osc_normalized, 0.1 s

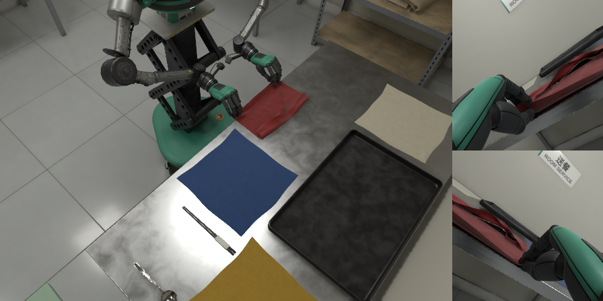R 445 -127 18, 69 -1 -73, 73 0 69, 0, tips 12 44 124, 21 49 125, 4 52 126, -13 47 122, -28 49 110. L 446 89 19, 69 -1 -73, -73 -2 -69, 0, tips 16 -46 121, 22 -57 126, 4 -54 124, -13 -51 121, -28 -52 109. Base. Camera 1022 -824 1042, -39 42 -82, 73 68 0

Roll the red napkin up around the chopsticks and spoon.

[0.009, 0.000, 0.032, -0.003, 0.024, 0.000, 1.00, 0.000, 0.000, 0.000, 0.000, 0.000, 0.000, 0.000, 0.000, 0.000, 0.000, 0.000, 0.000, 0.000, 0.000, 0.000, 0.014, 0.001, 0.031, 0.002, 0.017, 0.000, 1.00, 0.000, 0.000, 0.000, 0.000, 0.000, 0.000, 0.000, 0.000, 0.000, 0.000, 0.000, 0.000, 0.000, 0.000, 0.000, 0.000, 0.000, 0.000]
